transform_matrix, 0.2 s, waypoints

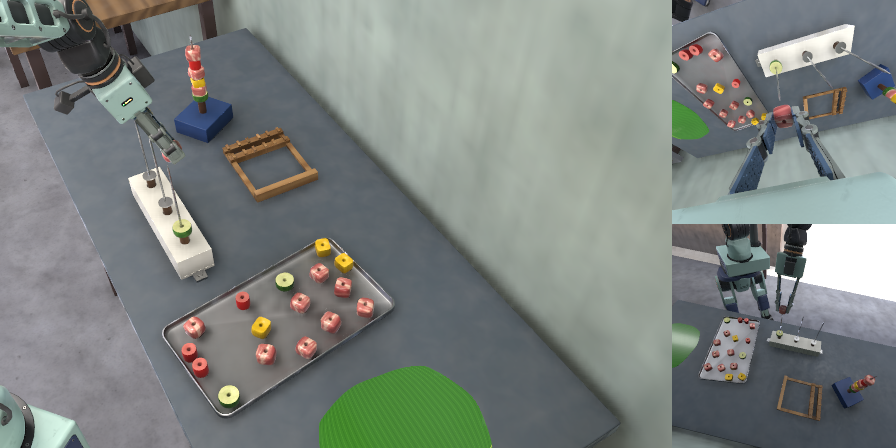R 559 1 286, 28 -24 -93, 64 77 -1, 28. Base. Camera -187 -550 1042, 65 22 -73, 33 -95 1
matrix: -0.717 0.639 0.281 0.559 0.590 0.769 -0.244 0.001 -0.372 -0.010 -0.928 0.286; gripper: 0.028
base: 0.000 0.000 0.000

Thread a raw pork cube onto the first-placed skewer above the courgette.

matrix: -0.710 0.645 0.281 0.552 0.593 0.764 -0.254 0.007 -0.379 -0.014 -0.925 0.281; gripper: 0.024
